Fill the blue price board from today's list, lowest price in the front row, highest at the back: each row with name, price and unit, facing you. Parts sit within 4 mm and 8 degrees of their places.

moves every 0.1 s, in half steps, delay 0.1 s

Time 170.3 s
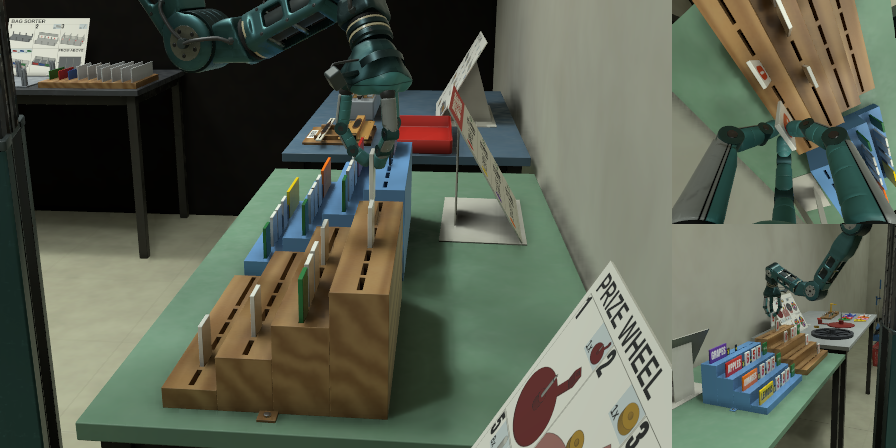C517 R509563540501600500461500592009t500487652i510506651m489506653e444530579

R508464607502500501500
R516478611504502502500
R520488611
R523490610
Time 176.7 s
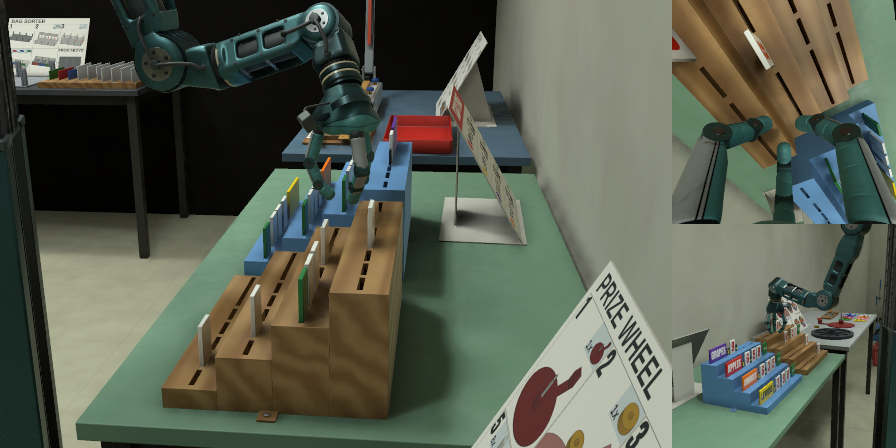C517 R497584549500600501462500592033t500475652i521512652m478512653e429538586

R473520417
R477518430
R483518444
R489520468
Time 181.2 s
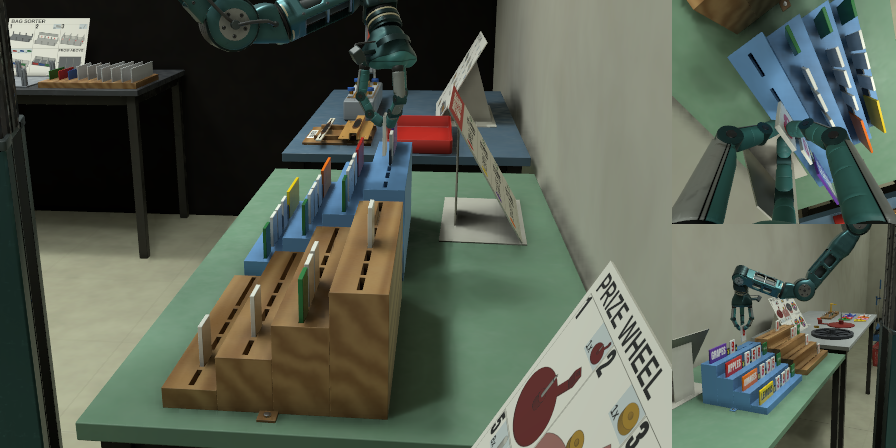C517 R519568619500600500462500592009t500487652i510506651m489507652e451525613

R510534525
R504528509
R500516500
hold
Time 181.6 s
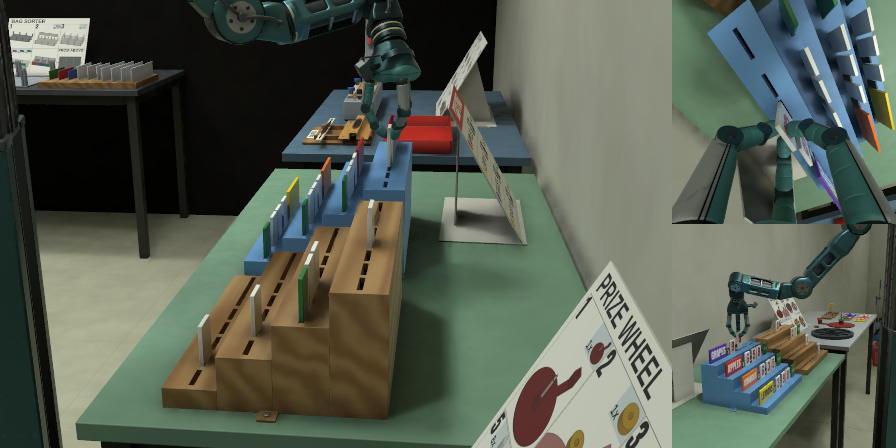C517 R521575623500600500462500592009t500487652i510506651m489507652e453522616

R500500500501500498500
hold
hold
hold
R500500500502500501500
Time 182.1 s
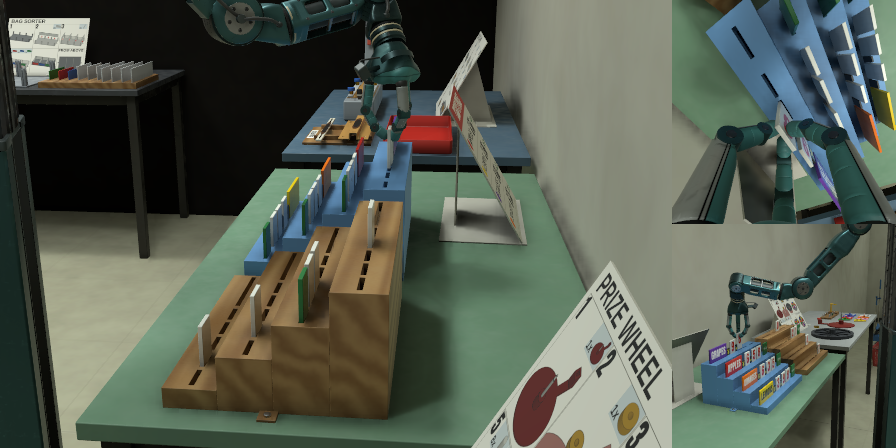C517 R521575623501600500462500592009t500487652i510506651m489507652e453523616

R500502500
R500506500
R500510500
R500510500
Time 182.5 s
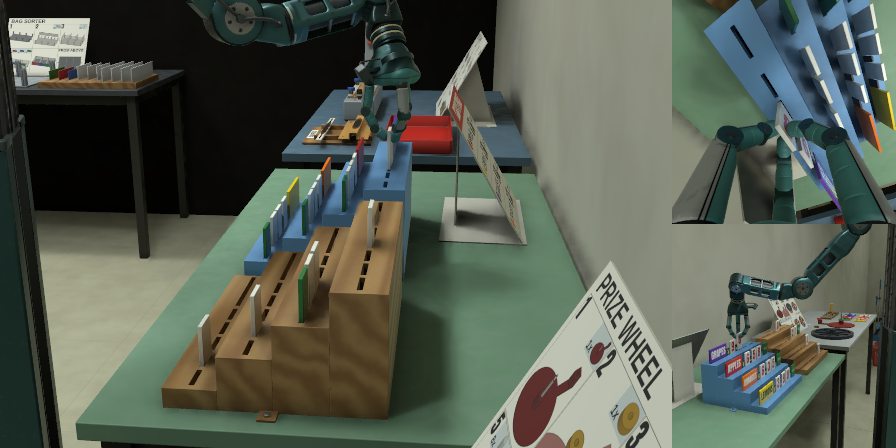C517 R521576623500600501462499592009t500487652i510506651m489507652e453523616

R500510500
hold
hold
R500500500
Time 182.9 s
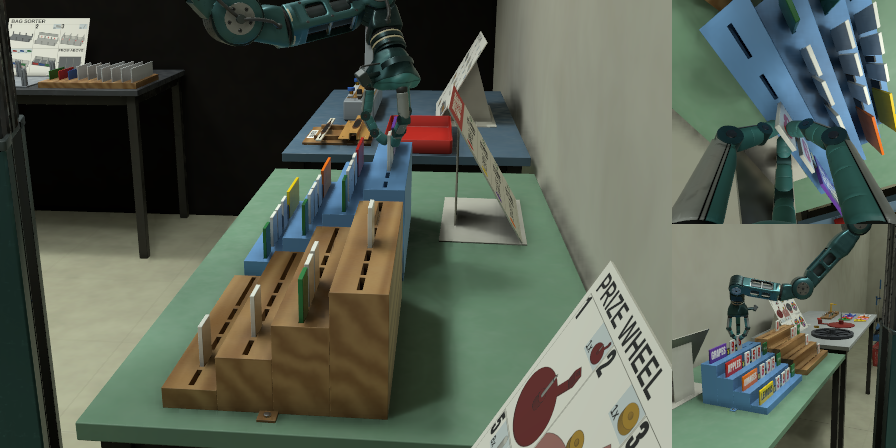C517 R521577623501600501462499592009t500487652i510506651m489507652e453523616

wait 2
R500508500t500500501i496498498m499500500
R500516500t500499500i499500500m501500500
R500514500i501500500m499500500
R500508500t500499499i501501500m499501500
Rt500498500i502501500m498501500
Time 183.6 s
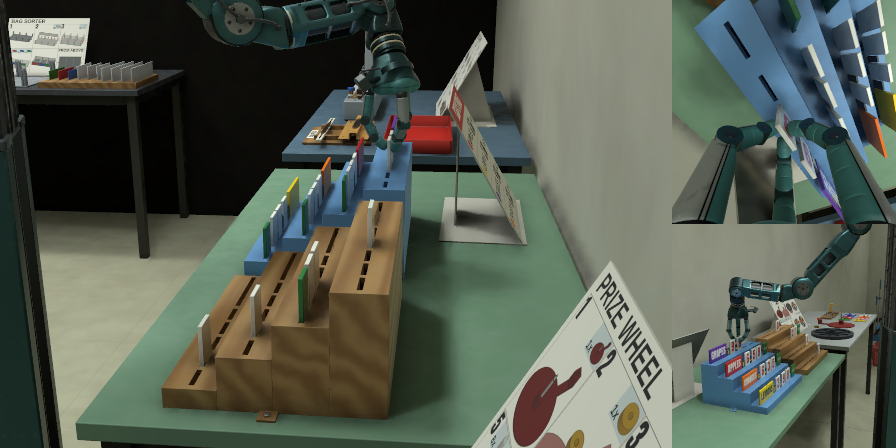C517 R521580623500600501462499592012t500485652i512507651m488507652e453523616

R500498500t500497500i502501500m497502500
R500486500t500491500i509505500m492505500
R500474496i508505501
R497472471t500494501
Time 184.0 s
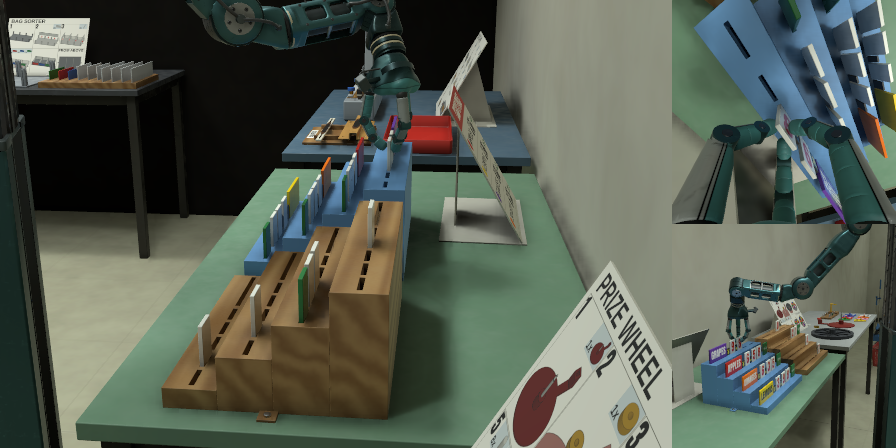C517 R521578623501600501462499592023t500480652i516509651m483510652e453523616

R492480440t500497501
R490488410
R489492394i501501500
R488494386
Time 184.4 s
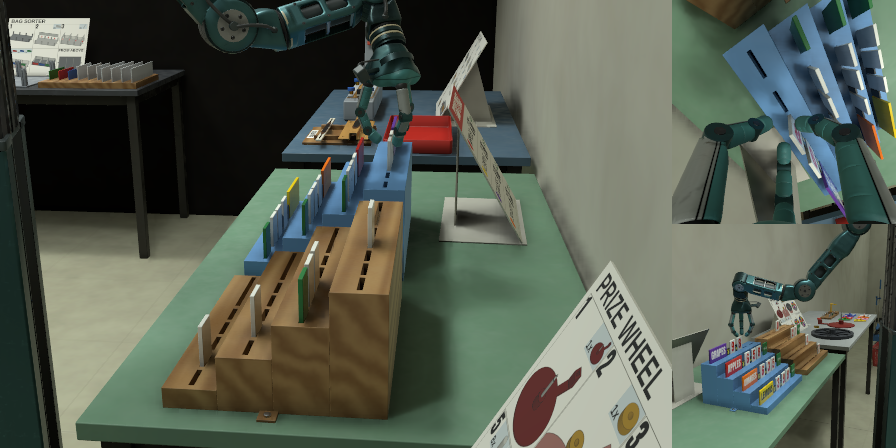C517 R520574610501600501462499592032t500475653i521512652m479512652e449528607

R488498386
R487500388497500501500
R486500390
R485500387
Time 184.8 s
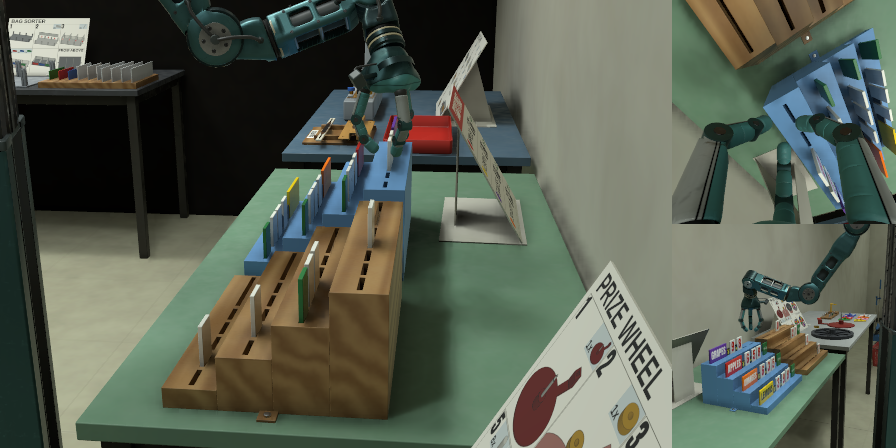C517 R517574586500600501462499592033t500475653i521512652m479512652e446531597

R488500386
R488500386
R486502385
R485502387
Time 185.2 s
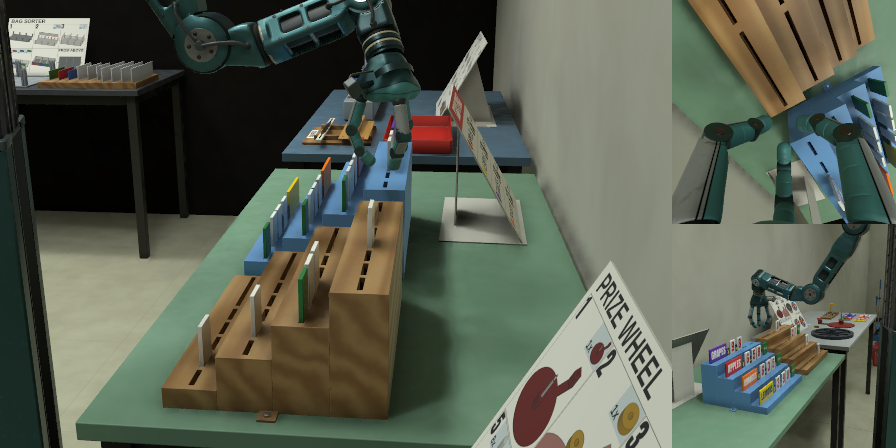C517 R515574566500600501462499592033t500475653i522512652m479512652e445531590

R487500388
R486500390
R484504389
R484508395
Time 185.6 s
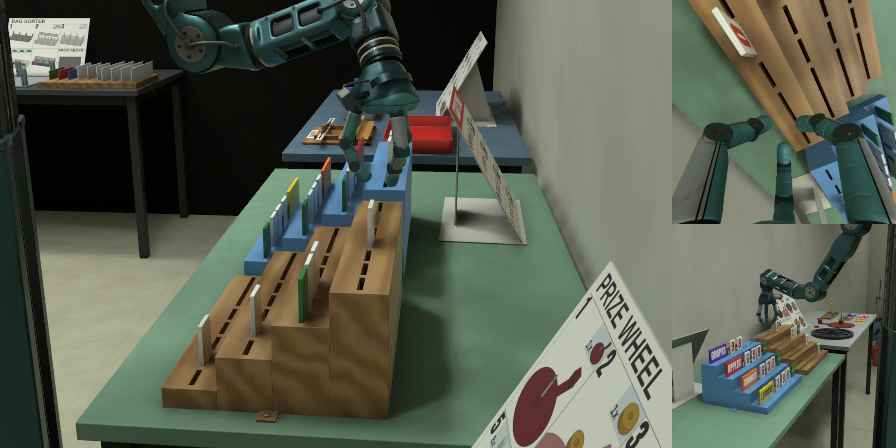C517 R512574539500600501462499592033t500475653i522512652m479512652e445529577

R483510404
R482512419
R487512437
R491516464
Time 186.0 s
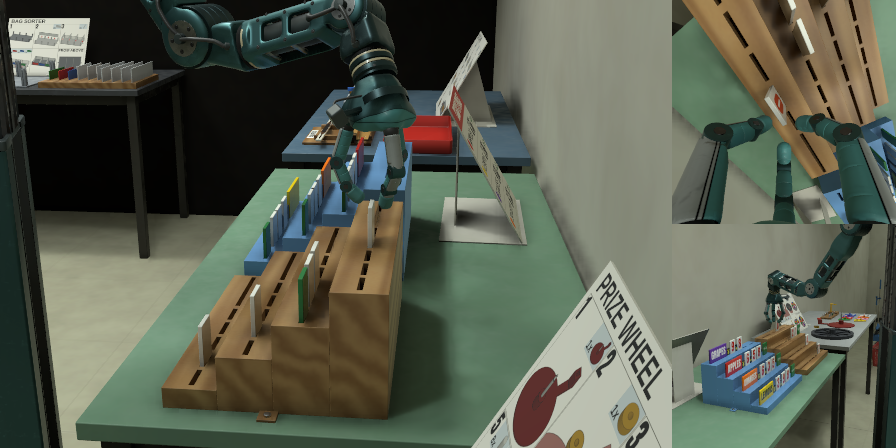C517 R508577521500600501462499592033t500475653i522512652m479512652e445526569

R498520486
R501516498
R500506500
hold
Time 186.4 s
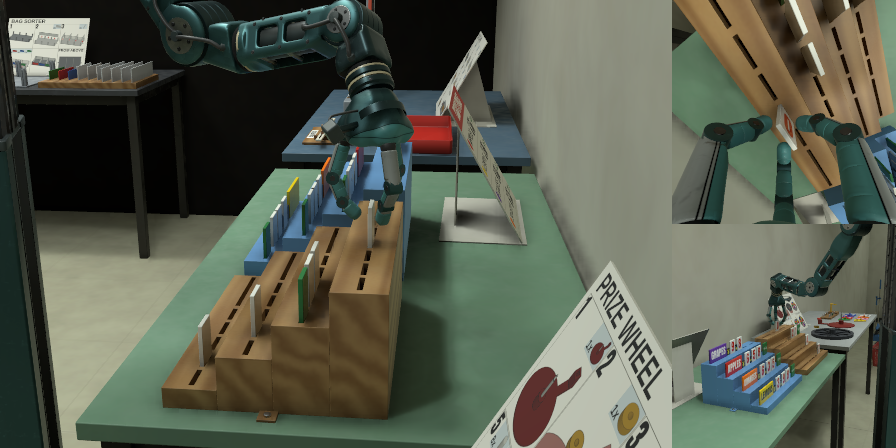C517 R508580517500600501462499592033t500475653i522512652m479512652e445526568

hold
Rt500507501i495497501m505497501
Ri494496499
Rt500508500i493496499
Rt500506499i492495497m506496499
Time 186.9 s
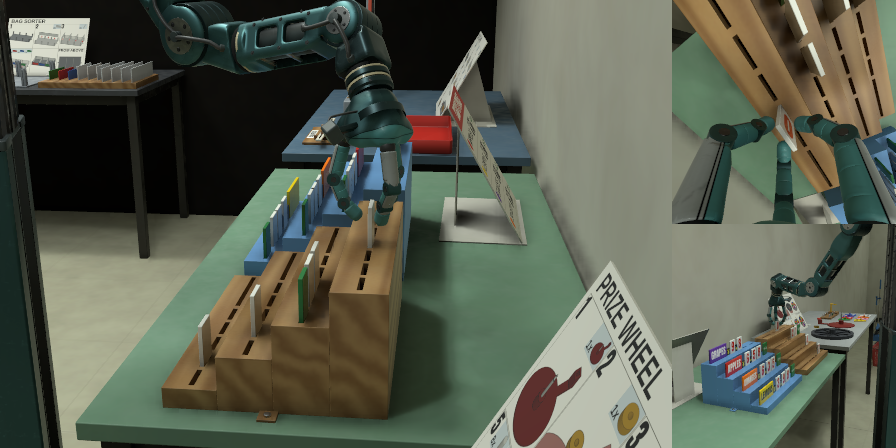C517 R507580517500600500462500592023t500481654i517510652m482510653e445526568

Ri492496498
Ri492496497
Ri493496498
Rt500502500i492495497m502499500
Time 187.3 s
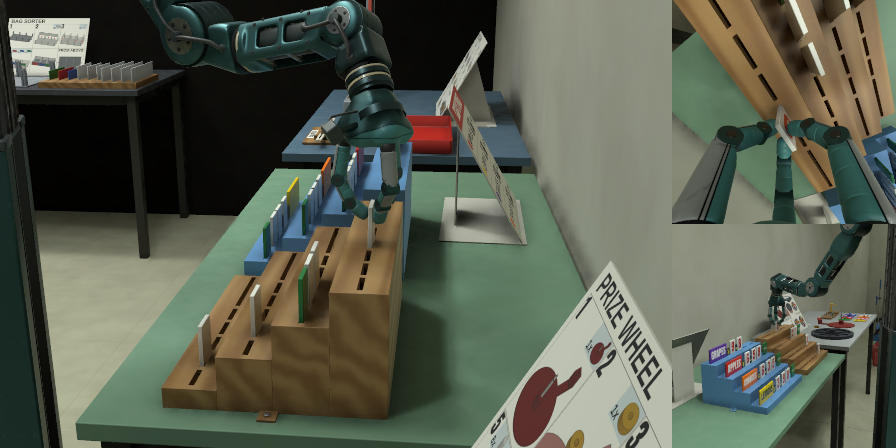C517 R507580517500600500462500592012t500485653i511506651m487508653e445526568

Rt500503499m503498499
Rm505497499
Rt500504498m506497498
Rt500505497m507496497
R500498500m507496496
